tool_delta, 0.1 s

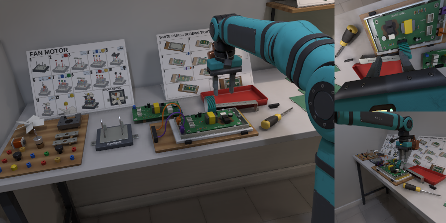R 171 436 887, 1 100 0, -99 1 -17, 48. Camera 566, -4 50 87, 100 8 0

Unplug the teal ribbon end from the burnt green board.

R506544506499500500500
